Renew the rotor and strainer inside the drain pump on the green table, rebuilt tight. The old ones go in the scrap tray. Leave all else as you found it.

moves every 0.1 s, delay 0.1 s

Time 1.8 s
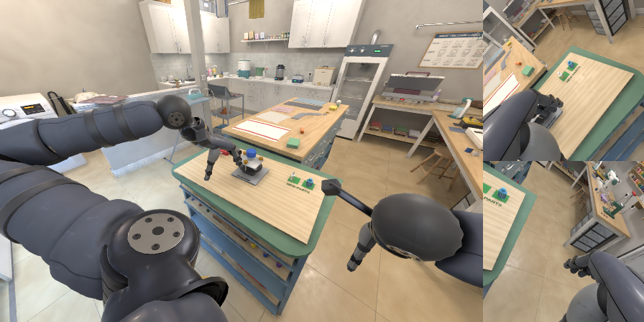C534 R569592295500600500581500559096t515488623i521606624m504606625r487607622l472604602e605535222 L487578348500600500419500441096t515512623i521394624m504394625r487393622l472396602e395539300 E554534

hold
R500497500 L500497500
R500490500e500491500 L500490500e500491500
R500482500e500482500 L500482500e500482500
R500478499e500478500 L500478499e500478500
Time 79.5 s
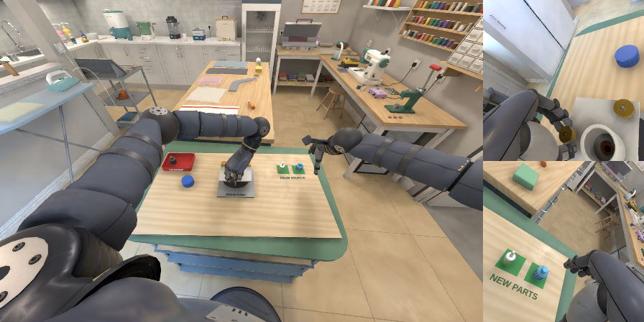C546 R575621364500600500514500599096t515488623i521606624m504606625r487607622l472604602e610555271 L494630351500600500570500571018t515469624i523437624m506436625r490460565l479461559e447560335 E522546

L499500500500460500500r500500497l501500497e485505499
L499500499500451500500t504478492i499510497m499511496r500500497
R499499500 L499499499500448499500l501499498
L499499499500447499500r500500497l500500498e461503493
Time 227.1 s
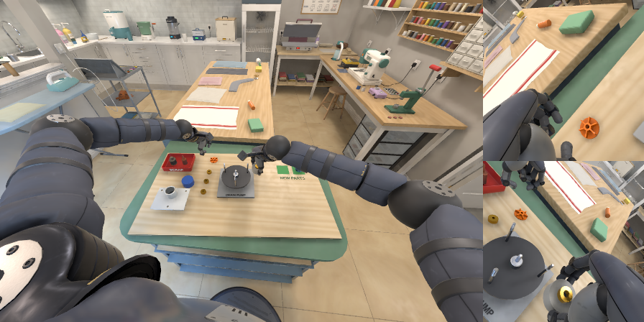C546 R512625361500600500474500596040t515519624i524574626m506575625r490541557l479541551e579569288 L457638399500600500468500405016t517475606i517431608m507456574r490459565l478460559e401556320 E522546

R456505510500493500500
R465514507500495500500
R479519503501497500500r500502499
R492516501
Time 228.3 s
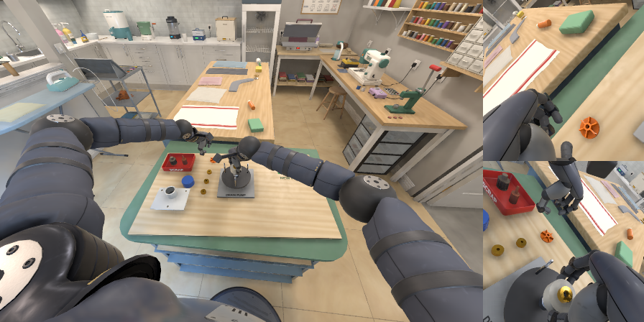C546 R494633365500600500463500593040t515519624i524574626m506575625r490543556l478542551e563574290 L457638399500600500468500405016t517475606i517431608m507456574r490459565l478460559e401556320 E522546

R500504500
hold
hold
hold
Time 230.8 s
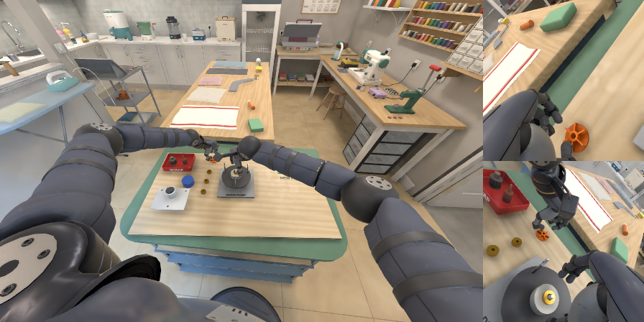C546 R498629365500600500470500595059t514510624i524584626m506583625r490541561l478540555e569571290 L462653405500600500458500409016t517475606i517431608m507456574r490459565l478460559e412565326 E522546

R547487499500508500500r500500502l500500502
R550489499500508500500r500500502
R551491498500508500500r500500502
R550493499500508500500r500500502l501500502
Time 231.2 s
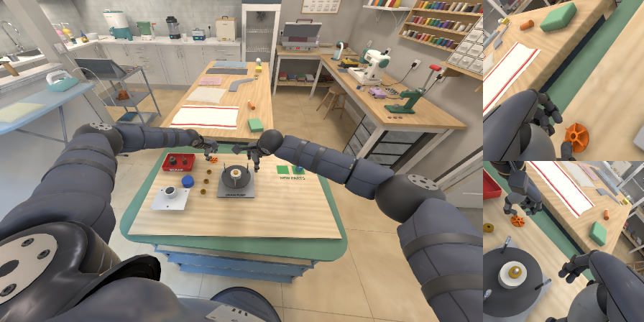C546 R519624365500600500481500598059t514509624i524584626m506583625r490540564l478539558e585568286 L461653405500600500458500409016t517475606i517431608m507456574r490459565l478460559e412565326 E522546

R550494499500508500500r500500502
R551496499499509500500e529500484
R551496499499509500500
R551498499500508500500
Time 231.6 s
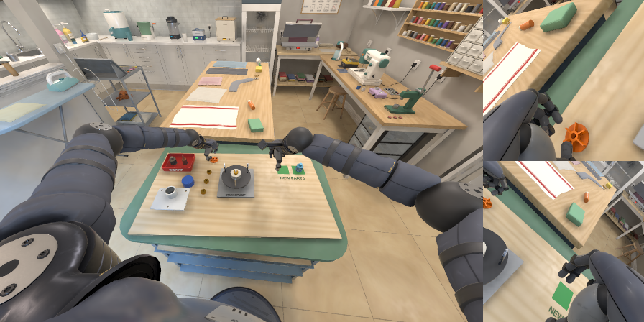C546 R538622364500600500492500600059t514509624i524584626m506583625r490540566l479539559e596567281 L461654405500600500458500409016t517475606i517431608m507456574r490459565l478460559e412565326 E522546

R550498499500508500500
R550499499500508500500
R548501499500508500500
R540505499500507500500
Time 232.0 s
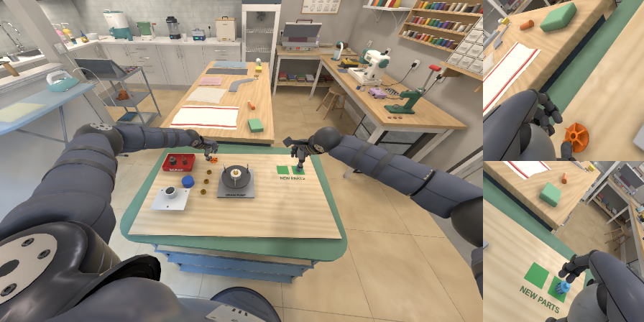C546 R563621364500600500506500600059t514509624i524584626m506583625r490540566l479539559e608566271 L461654405500600500458500409016t517475606i517431608m507456574r490459565l478460559e412565326 E522546

R529506499500505500500
R515504499 L500500500
hold
hold
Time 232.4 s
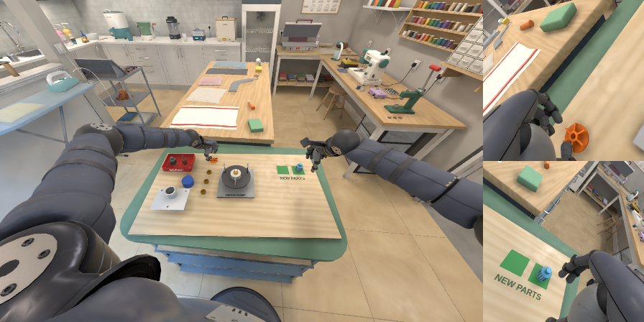C546 R574623363499600500513500599059t514509624i524584626m506583625r490540566l479539559e611567269 L461654405500600500458500409016t517475606i517431608m507456574r490459565l478460559e412565326 E522546

R499500500
hold
hold
L501500499
R500500500 L501500499
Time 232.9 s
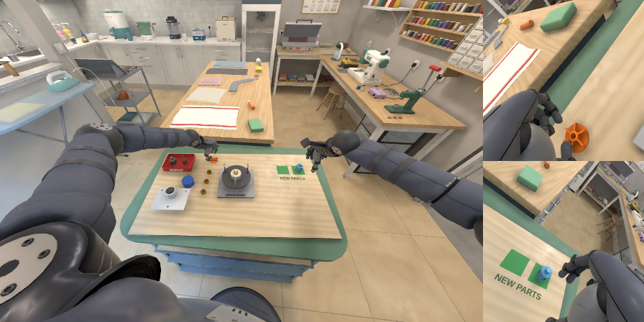C546 R574623363500600500512500599059t514509624i524584626m506583625r490540566l479539559e611567269 L462654405500600500458500409016t517475606i517431608m507456574r490459565l478460559e412565326 E522546

hold
hold
L500509500500504500500
L500518501500508500500
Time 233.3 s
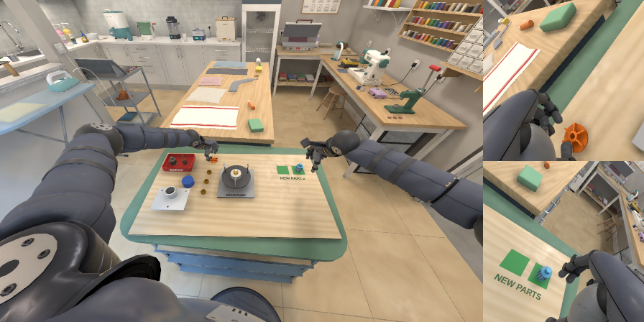C546 R574623364500600500512500599059t514509624i524584626m506583625r490540566l479539559e611567269 L462655404500600500456500410016t517475606i517431608m507456574r490459565l478460559e413566326 E522546

L500520501500506500500
L500515501
L500508500
hold
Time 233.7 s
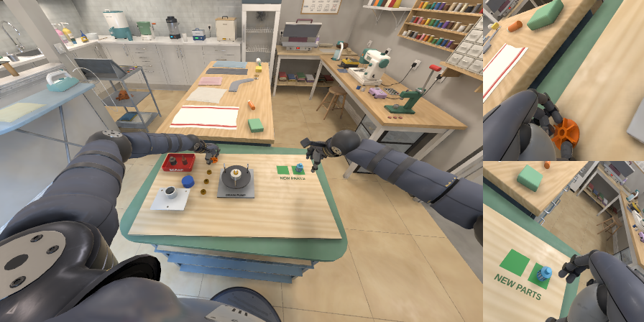C546 R574623363500600500512500599059t514509624i524584626m506583625r490540566l479539559e611567269 L462662405500600500451500413016t517475606i517431607m507456574r490459565l478460559e415571326 E522546

hold
hold
hold
Lt500496500i500504501
Lt500495500
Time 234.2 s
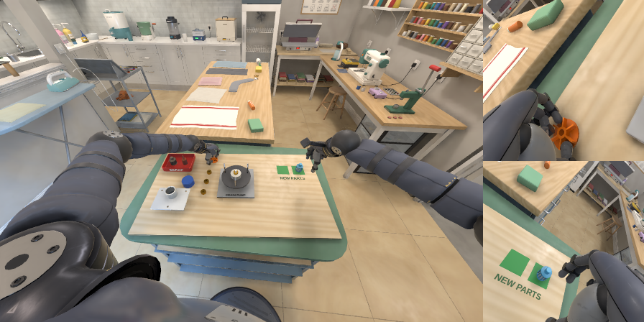C546 R574623364500600500512500599059t514509624i524584626m506583625r490540566l479539559e611567269 L462662405500600500451500413015t517474606i517432607m507456574r490459565l478460559e415571326 E522546

Li500505500
Li500505500
Lt500499500i500505500
Lt500503500i500504500
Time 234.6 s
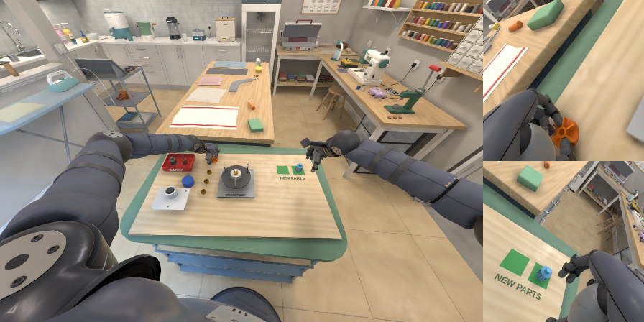C546 R574623364500600500512500599059t514509624i524584626m506583625r490540566l479539559e611567269 L462662405500600500451500413009t517471606i518438607m507456574r490459565l478460559e415571326 E522546

Lt500502500i500500501
Lt501492497i501507497m500500499r500500499l501500499
Lt502483493i503514492m500500497r500500497l501500497
Lt503477489i504519488
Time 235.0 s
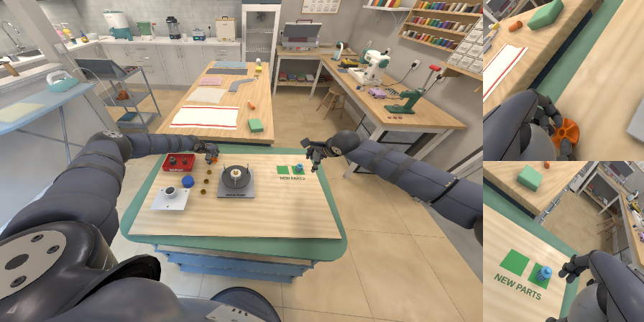C546 R574623364500600500512500599059t514509624i524584626m506583625r490540566l479539559e611567269 L462662405500600500451500413007t517470606i519440607m507456573r490459564l479460558e415571326 E522546

L500499500t503479489m500500497r500500497e501495501
L501491499t503478488i503521487m500500497r500500497l500500498
L502479498t503478487i504522486m500500497l500500498
L506468493t503481489i504519489m500500497r500500497l500499498
